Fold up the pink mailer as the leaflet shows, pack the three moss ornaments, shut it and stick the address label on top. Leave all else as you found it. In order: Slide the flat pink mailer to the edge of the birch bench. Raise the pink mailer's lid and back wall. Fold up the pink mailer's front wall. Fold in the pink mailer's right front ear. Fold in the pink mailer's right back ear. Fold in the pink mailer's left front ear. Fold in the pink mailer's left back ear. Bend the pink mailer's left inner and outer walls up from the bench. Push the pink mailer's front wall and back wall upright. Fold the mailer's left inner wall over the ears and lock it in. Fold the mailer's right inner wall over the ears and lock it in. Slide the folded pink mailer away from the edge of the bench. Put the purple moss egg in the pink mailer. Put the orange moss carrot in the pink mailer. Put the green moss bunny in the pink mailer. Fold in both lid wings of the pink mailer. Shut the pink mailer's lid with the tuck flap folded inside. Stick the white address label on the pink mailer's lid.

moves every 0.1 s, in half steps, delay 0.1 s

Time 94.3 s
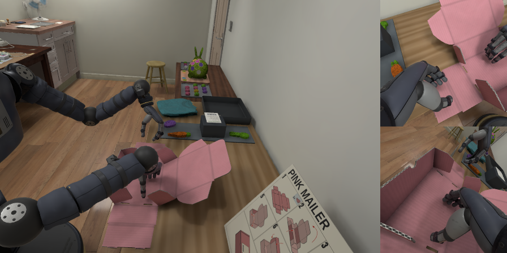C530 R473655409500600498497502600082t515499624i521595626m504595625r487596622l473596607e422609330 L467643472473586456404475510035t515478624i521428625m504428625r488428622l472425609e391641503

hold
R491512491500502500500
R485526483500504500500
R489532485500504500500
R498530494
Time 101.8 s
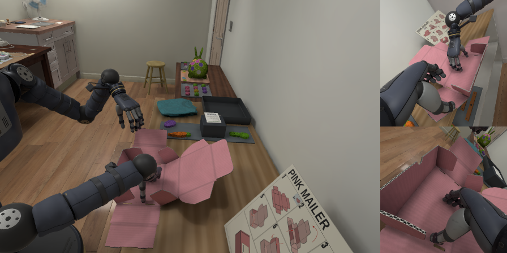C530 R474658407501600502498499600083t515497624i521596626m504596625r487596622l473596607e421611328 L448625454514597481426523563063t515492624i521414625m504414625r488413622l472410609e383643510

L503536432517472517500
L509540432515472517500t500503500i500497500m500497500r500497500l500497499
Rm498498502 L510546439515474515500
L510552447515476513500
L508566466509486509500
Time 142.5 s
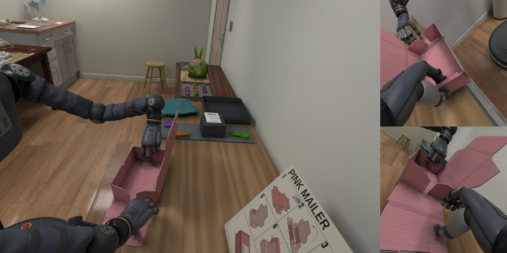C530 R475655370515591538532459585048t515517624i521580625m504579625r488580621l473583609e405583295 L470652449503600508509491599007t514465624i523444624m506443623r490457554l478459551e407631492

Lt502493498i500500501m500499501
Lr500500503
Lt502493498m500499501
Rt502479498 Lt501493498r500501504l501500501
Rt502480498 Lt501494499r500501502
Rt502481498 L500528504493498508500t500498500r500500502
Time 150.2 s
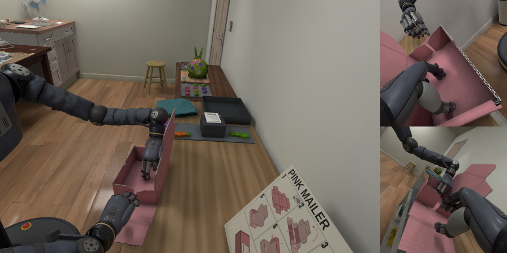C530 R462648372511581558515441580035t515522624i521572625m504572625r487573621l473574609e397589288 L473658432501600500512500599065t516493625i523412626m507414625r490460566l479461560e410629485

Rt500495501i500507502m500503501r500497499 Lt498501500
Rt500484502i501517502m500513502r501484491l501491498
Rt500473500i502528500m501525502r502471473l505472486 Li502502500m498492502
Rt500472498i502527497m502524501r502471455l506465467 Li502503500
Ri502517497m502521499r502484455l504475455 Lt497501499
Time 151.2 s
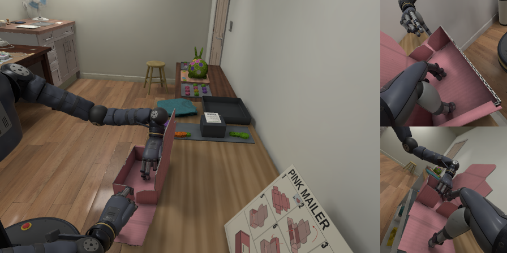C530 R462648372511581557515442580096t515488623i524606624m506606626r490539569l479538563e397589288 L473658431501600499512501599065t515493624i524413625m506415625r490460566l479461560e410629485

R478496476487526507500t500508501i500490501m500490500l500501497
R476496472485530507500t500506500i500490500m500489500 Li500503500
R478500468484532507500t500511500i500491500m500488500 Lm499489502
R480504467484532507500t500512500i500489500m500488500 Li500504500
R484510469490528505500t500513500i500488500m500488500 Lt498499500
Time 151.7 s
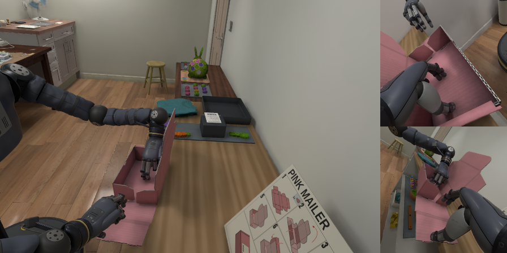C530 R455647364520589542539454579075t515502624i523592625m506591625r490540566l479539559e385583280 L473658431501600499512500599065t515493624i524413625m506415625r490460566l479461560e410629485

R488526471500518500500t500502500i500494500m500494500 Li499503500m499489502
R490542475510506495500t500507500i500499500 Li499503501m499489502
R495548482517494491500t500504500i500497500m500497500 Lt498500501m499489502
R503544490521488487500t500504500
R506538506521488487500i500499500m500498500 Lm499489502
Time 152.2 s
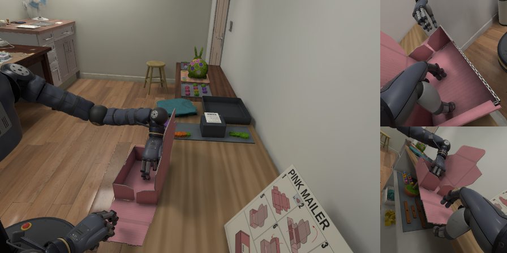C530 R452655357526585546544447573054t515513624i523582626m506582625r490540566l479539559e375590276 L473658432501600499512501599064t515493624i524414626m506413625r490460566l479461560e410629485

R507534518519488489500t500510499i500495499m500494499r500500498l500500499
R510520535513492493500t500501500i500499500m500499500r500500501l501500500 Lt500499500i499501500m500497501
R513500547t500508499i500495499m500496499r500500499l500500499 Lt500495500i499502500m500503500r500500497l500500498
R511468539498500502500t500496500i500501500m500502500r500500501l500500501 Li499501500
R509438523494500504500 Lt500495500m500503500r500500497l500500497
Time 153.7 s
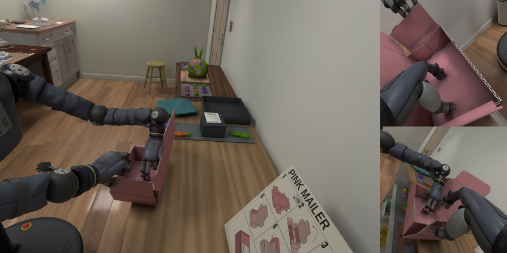C530 R456625391523586545538449577051t515513624i523579625m506579625r490540566l479539560e394570288 L473658431501600500512500599065t515493625i524415625m506413625r490459559l479460554e410629484

R512496555t500503500
hold
R502508468502502498500 Lt500495500i499502500r500499500
R497514426506500496500 Lt500496500
R492528409510500497500 Lr500500501
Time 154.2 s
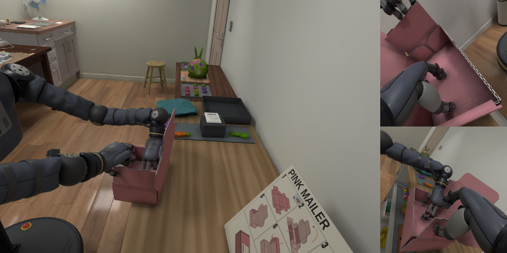C530 R457625395523587544539451578049t515515624i523579625m506579625r490540566l479539560e400565295 L473658432501600500512500599064t515493625i524414625m506414625r490459559l479460554e410629484

R492540411510500497500 Lt500497500i499501500m500502500l500500501
R493554419508500497500 Lm500501500r500501502l500500502
R495562429508500497500t500499500 Lt500497500r500500502
R499546456 Lm500500501r500500503l501501502
R503520484502500500500 Lt500498500i499500501
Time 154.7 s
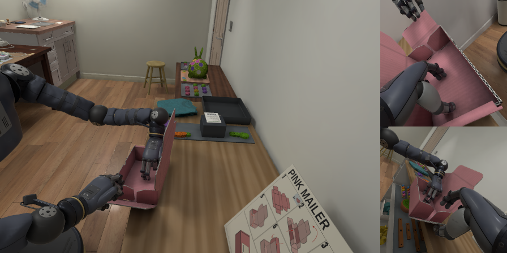C530 R454637373526582551537442573049t515515624i523579625m506579625r490540566l479539560e383584279 L473658431501600500512500599064t515493624i524415625m506414624r490459561l478460556e410629484

R506506500 Lr500501502l500501502
hold
R506502498 Lr500500501l500500501
R502488472 Lt500499500r500500501
R498468440
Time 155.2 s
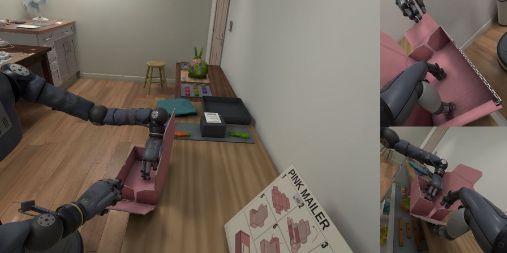C530 R454637372526582552537442573050t515515624i523579625m506579625r490540566l479539560e381586279 L473658431501600499512500599064t515493624i524414625m506414625r490460564l478461558e410629485

R499462424502496500500 Ll500500501
R503468426504490500500t500501500i500499500m500499500 Lr500500501
R516488443506480498500t500504500i500498500l500500499
R528506466508472499500t500502500i500499500l501500500
R533526482510470499500t500505500i500498500m500498500e561504522
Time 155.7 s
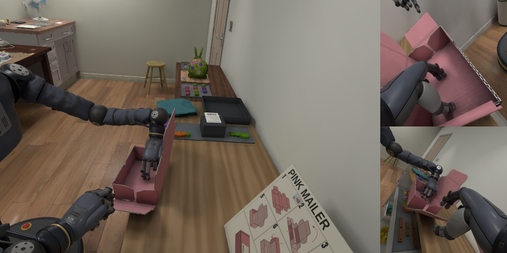C530 R454629354521579557528439574047t515516624i523578625m506578625r490540566l478539560e372584275 L473658431501600499512501599064t515494624i524415625m506414625r490460565l478461559e410629484

R533542488512472497500t500500501i500499500m500499500e570512529
R522560497508482497500t500504500i500498500m500498500l500500499e558518526
R512576507504492500500t500498500i500500501m500500501l499500500
R507582513l499500500
R505580514t500496500i500502500m500502500l500500501
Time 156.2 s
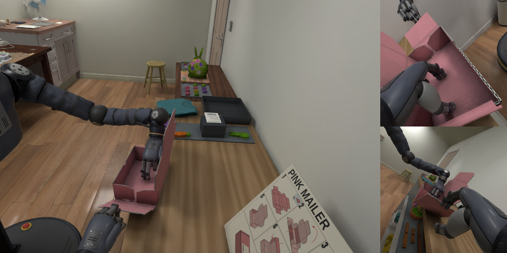C530 R459643353512574566514433573043t515519624i523577626m506577625r490540566l478539559e387588282 L473658431501600499512501599064t515493624i524415625m506414625r490460565l478461559e410629485

R506544524500504500500t500497500m500502500l501500500
R509496541504506498500
R509472551506506498500t500497500i500503500m500503500
R509468551506506498500m500502500
R509468551506506498500t500495500i500505500m500505500
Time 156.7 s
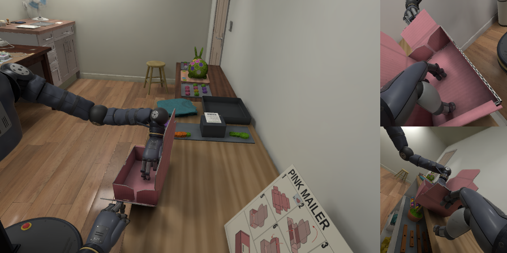C530 R460647363515572568516430570050t515514624i523579625m506580625r490540566l479539560e391592284 L473658431501600499512501599064t515493624i524415625m506414625r490460565l478461559e410629484

R509468551506506498500t500498500i500502500m500502500
R509472551508506499500t500495500i500505500m500506500
R509478551510508499500t500498500i500502500m500504500e510504507
R509488551510510497500t500495500i500505500m500509500
R507498551512512497500t500498500i500502500m500506500
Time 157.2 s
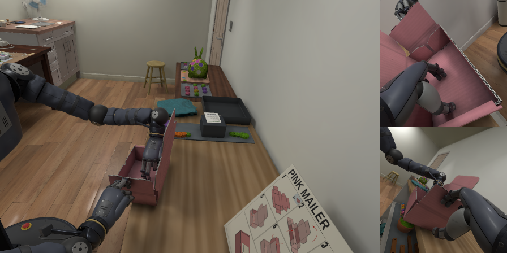C530 R461638377521566572518425563060t515509624i524584625m506585625r490540566l479539560e392592285 L473658431501600499512501599064t515493624i524415625m506414625r490460565l478461559e410628484

R507506553512510497500t500495500i500507500m500505500
R508508557508508497500t500497500i500505500m500499500
R512510557502502500500i501506500m500499500
R512512555494494504500t500501500i501502500m500498500
R515512545484488505500t500504500i500499500
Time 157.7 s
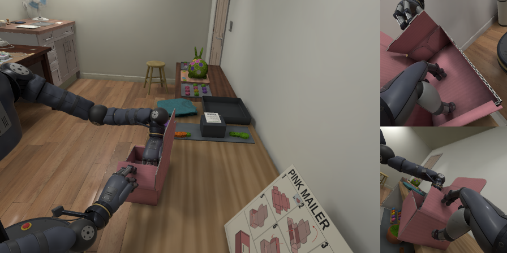C530 R462639392526561575520421557069t515505624i523589626m506589625r490540566l479539560e396600289 L473658431501600499512501599064t515494624i524415625m506414625r490460565l478461559e410628484

R516514535475486508500t501510500i500494500m500496500r500500498l500500498
R513514523471486510500t501519499i499490500m500492499r500500497l500500497
R511514515467488508500t501522498i499489500m500490499
R511514513467490508500t501514499i500494500m500495499r500500497l501500497
R511514515469492508500t500505500i501500500m500502500r500500497
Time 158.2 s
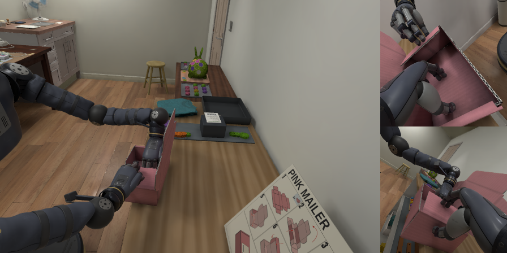C530 R463642398514579560517439577053t516513624i523581626m506581625r490540563l479539557e407587298 L473658431501600499512501599064t515494624i524416625m506415625r490460565l478461559e410628484

R509510511478494507500t499501500i501504500m500505501r500501498l500501498
R508508507
Ri500502500m500502500r500501499
Rt499502500r500501498l500501499
Rt499501500i500501500m500501500
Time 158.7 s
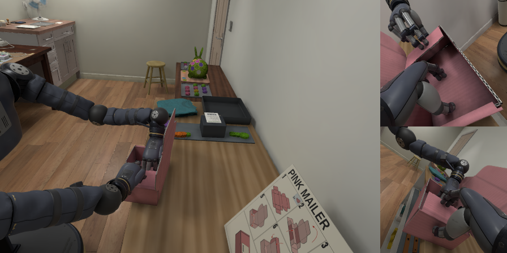C530 R464643399509587549516450585058t516512624i524584626m506586625r490541560l479540555e412577304 L473658431501600499512501599064t515494624i524416625m506415625r490460565l478461559e410628484

R506510504492500501500t499503500i499500500m500499500r500501500
R506512504482500505500t499507500i500496500m500496500l501499501
R506514504478500507500r500500502
R506514504478500505500m500496500l500499502
R506514502478500505500t500506500i500497500m500496500r500499502
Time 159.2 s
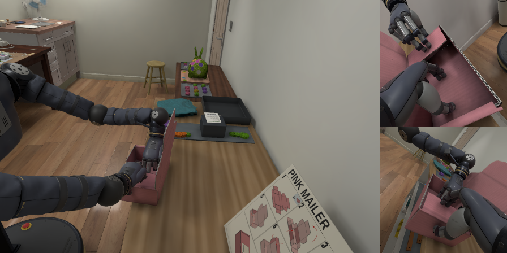C530 R464645399507592538517462591054t515514625i524582626m506584625r490542561l479540555e414570309 L473658431501600499512501599064t515493624i524415625m506415625r490460565l478461559e410628485

R506514502478500505500t500507500i500496500m500496500e510466537
R506514500480500505500t500506499e508474533
R506512498484500505500t500506499i500496499m500496499e508476531
R506510498486500505500t500506499i499495499m500495499l501500501e506476528
R506510498486500503500e504482524
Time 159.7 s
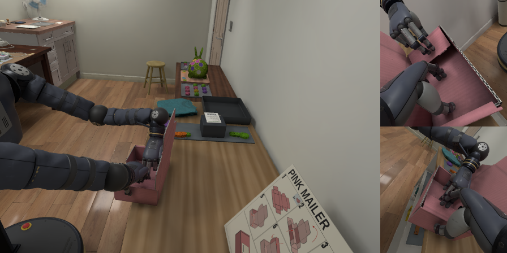C530 R464647398504598520518480596047t515518624i524579625m506581625r491541562l478540556e416561318 L473658431501600499512501599064t515493624i524415625m506415625r490460565l478461559e410629485

R504510496488500503500m500495500e503486518
R504510494490500503500t500504500i500497500m500495500e503488516
R504508494492500501500i500496500m500495500e501492510
R504506494494500502500t500504500e502496506
R505506492492498501500i500496500m500495500e502496506
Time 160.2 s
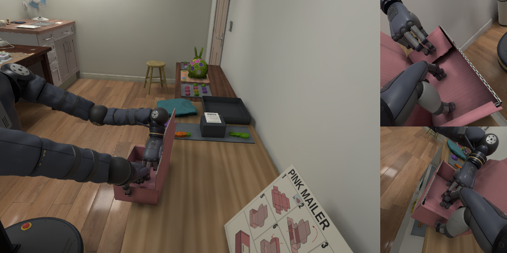C530 R464648397502599510518489598039t515523624i523576625m507578625r491541562l479540557e417557323 L473658432501600499512501599064t515493624i524415625m506414625r490460565l478461559e410629485

R503506486490494503500t500503499i500495499m500495499
R503506488t500503499m500495499
Ri500495500m500495499
Re501510492
hold
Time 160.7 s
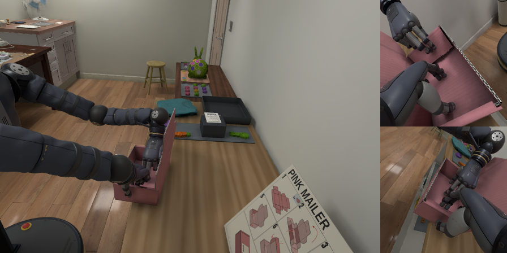C530 R464649395501600505516494599033t516527623i524574625m507575625r491541562l479540557e417556324 L473658432501600499512501599064t515493624i524415625m506414625r490460565l478461559e410629484

hold
Re501508492
hold
R504504498500498500500t500502500i499495499m500496499e499508492
Re499510490
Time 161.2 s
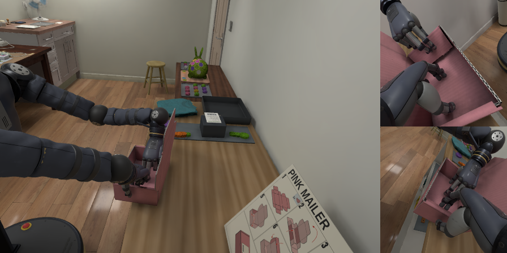C530 R464649395501600505515495599031t516528623i524573626m507574625r491541562l479540557e417558322 L473658431501600499512501599064t515493624i524415625m506415625r490460565l478461559e410629484

R504502498
hold
R504502496502500500500
Rt500501500
hold
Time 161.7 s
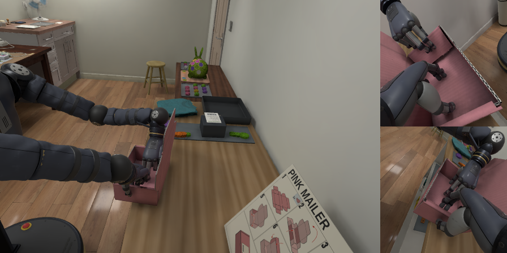C530 R464649395501600506515494599028t516529623i523572625m507573624r491541562l479540557e417559321 L473658431501600499512501599064t515493624i524415625m506414625r490460565l478461559e410629484

R504504500 L504504500500500500500
Ri500495499m499497500
R504502498i500496500m499497500
Rt500501500
Rt500502500 L500504500
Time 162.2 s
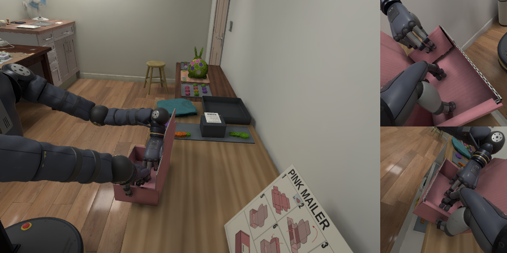C530 R464649395501600506515494599026t516530623i523570625m506571625r491541562l479540557e417560321 L474658431501600499512501599063t516492624i523414626m506414625r490460565l478461559e410629485

Rm500497500 L500506500
R498498498t500503500i500496500 L496518504504500502500
R496496498 L494530506508500503500
R498498498502500500500t500503499i500496499m500497499 L493532508
Rt500504499i500495499m500496499e499508490 Li501500500m501500500
L496532506t500501500i502500500r500500501l501500501
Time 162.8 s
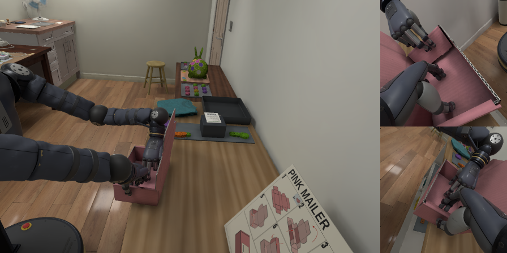C530 R464648395501600507515493599024t516531623i524569626m506570625r491541562l479540557e416559320 L474658431501600500512500599064t515492624i522414625m505414625r490460565l478461559e410629485

hold
hold
R502500498502500500500 Li503500501m501500501
R500498496506500498500t500504499i499495499m500496499e493516478
Rl500500499
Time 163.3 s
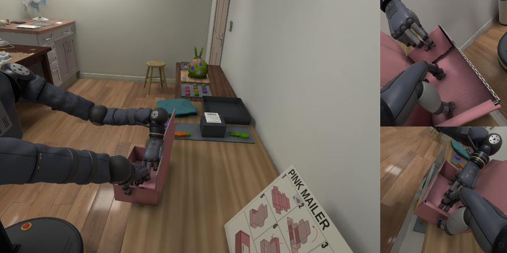C530 R464648395501600508515492599022t515532623i524568626m506569625r491541562l479540557e416560319 L474658431501600500511500599064t515492624i522413625m506413625r490460566l479461560e410629485

Rt501504499 Lt500502501i503501500m501500501
Ri499495499 Lm501500501
Li503501500
hold
Rr499500499 Lt500502500
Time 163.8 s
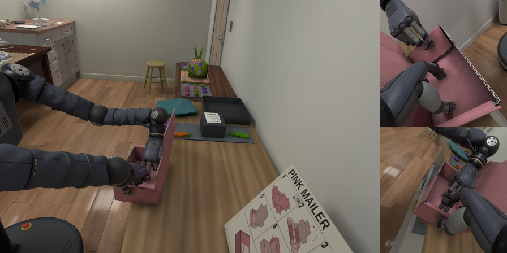C530 R463647394502599510515490598020t515533623i523568625m506568625r491541562l479540556e416562316 L474658431501600500511500599064t515492625i525414625m506414625r490460566l479461560e410629485

R504502500504500500500
R502506500516500499500
R502512500528500496500i500496499 Lt500503500
R502518500530500496500t500502500i500499500m500499500 Li500500501
R504522502526500498500t500500499i500502500m500501500 Lm501499502
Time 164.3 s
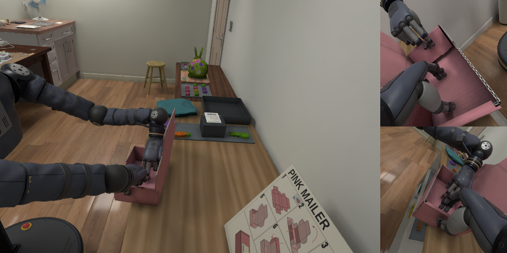C530 R463648395504598521514478597021t515532623i523567625m506567624r490541561l479540556e414569310 L473658431501600500511500599064t515493625i525414625m506414625r490460566l479461560e410629485

R504526502516500499500t500499500i500503500m500503500
R504528502t500499500i500503500m500503500 Lt501501499i500499500
R504530504 Lm501498501
R504528502498500500500t500501500i500499500r500500501 Li499499500
R502522502490500503500t501503499m500499500
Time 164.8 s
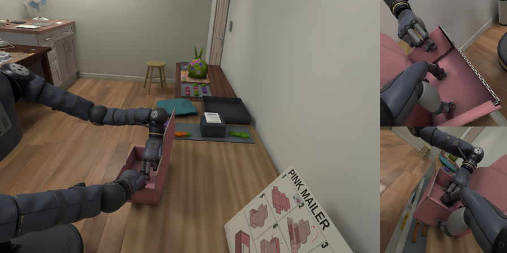C530 R463651395506594534514465593029t515528624i523571626m506572625r490541560l479540556e412581305 L473658431501600499512500599065t515493624i524414625m506414625r490460566l479461560e410629485

R502514502480500507500t500497501i500497500m500497501r500500505l500500503
R502506502475500508500t500496501r500500506
R502498504475500508500t500498500m500499500r500499507l500499504
R504492502475500508500t500499500i500497499m500497499r500500504l500500502 Lt501500501
R504488500476500506500m500496499r500499503l501500501e509446545 Lt501500501m500499502
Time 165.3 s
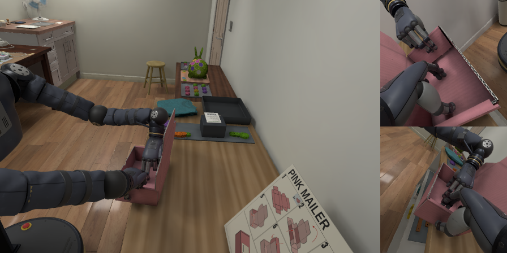C530 R463651395504598518515481597031t515525624i524570626m506571626r490541565l478539559e415569312 L473658432501600499512501599066t515494624i524413625m507413625r490460566l479461560e410629485

R504492498484500503500i500497499r501500500e503472522
Ri500497499m500496499r500500499
R504502498m500496499 Lt501500500
Ri500497500m500495499e500508494
Rt500504500i499500500m500498499
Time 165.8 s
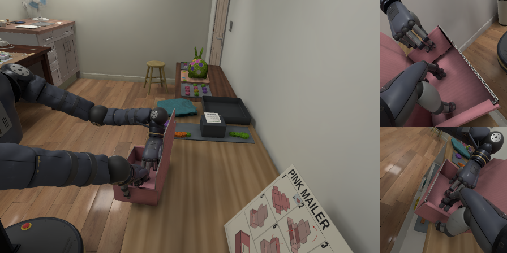C530 R463649395501600507515493599030t515525624i524570625m506571626r490540566l479539560e416562317 L473658432501600500512500599065t515493625i524413626m507413625r490460566l479461560e410629485

Ri500501500m500500499 Li500501500
Rt500504500
Rt500504500m500499500
Ri500501500m500499500 Lm499499502
Rt500503500m500499500
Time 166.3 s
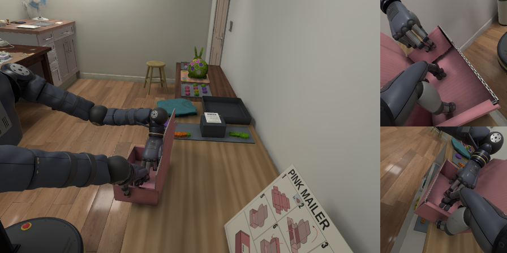C530 R463648395501600507515493599027t515530624i524571625m506572625r490540566l479539560e416563317 L473658431501600499512500599065t515494624i524414625m507414625r490460566l479461560e410629485

Rt500503500m500499500 Lt500498501
Rt500503500m500499500
Rt500503499i499498500m500497499
Rt500505498i499496499m500495498r500500498l500500499
Rt500506498m500494498l500500498 Lt501498500
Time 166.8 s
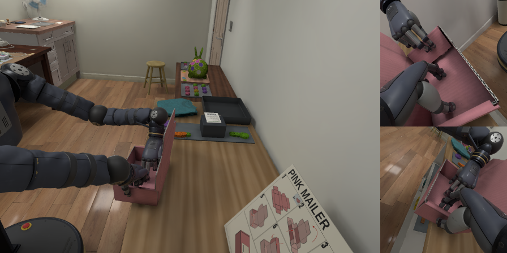C530 R463648394502600507515493599025t515532624i524572625m507573626r490540566l479539560e416563316 L473658431501600500512500599065t515493625i523414625m506414625r490460566l479461560e410629485

Rr500500497
Rt501507498i500496500l500500498 Lt501498499m500498501
Rt501508498m499495499r500501498
Rt501509498i500496500r500501498l500500498
Rt501510497i500496499m499495499 Lt501497500m499498502
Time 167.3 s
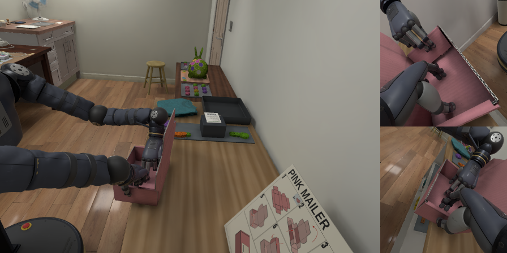C530 R463649394501600507515493599022t515533624i523570625m507570625r490540563l479540557e416563316 L473658432501600500512500599065t515493624i524413625m506413625r490460566l479461560e410629485

Rt501511497i500495499m500494499
Rt501513496i499494499r500500499l501501499
R506500500502500500500t501514496m500493498
R504494500506500500500t501515495i499494499m500493498r500501498
R504492500506500500500t501516494i500494498m500493497l500500499
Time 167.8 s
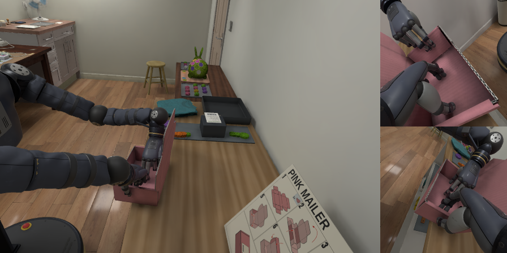C530 R463648394501600507515493599018t515535624i523567625m506568625r490541561l479540555e416564316 L473658432501600499512501599065t515493624i523413625m506413625r490460566l479461560e410629485

R506496502504500500500t502518494i500494499m500493498 Lt501496501
Rt502519493i500494498l500500499 Li501501500
Rt502520492m499493498r500500499
Rt502521492i499493498m499492498
Rt502522491r500500499l500500499
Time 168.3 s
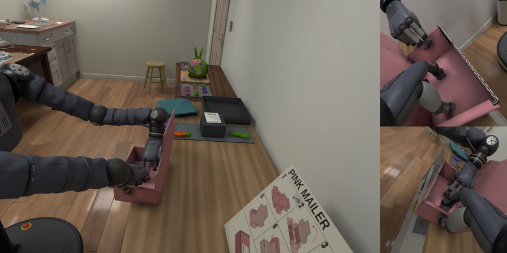C530 R463648394502599510515490598013t515536624i524564624m506565624r490542559l478540554e415565314 L473658431501600500512500599065t515493625i524414625m506414625r490460566l479461560e410629485

R506498504t502522491i499493498m500492497
Rt503523490i499493498r500501499
R506498504498500500500t503525489i499492498m500491496l500501499
R506500506494500502500t503526489i499491498m500490496r500501499
R505500508492500501500t503527488i499491497r500500499e505488516
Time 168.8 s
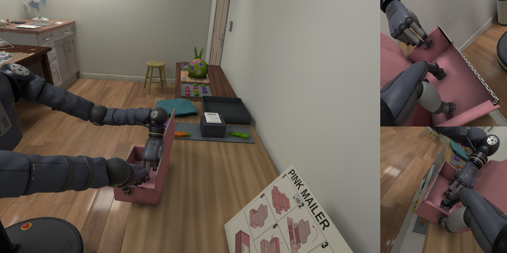C530 R463648394501600509515491598011t515537623i523563624m506564624r490542558l478541553e415564314 L473658431501600500512500599065t515493625i524414625m506414625r490460566l479461560e410629485

R505500508490500501500r499500498l501500499e505490516
R505502508490500501500t501514495i499496499m499495498r500500499e507490518 Lt501495499
R505502508490500501500t500501500i500501500m500501500r500500501l500500501e507488520
R505502510490500501500t500499499i500502500m500502500l500500501e507490520
R505502508490500503500t500499499i500503500m500503500r500500501e507492520 Lt500497500
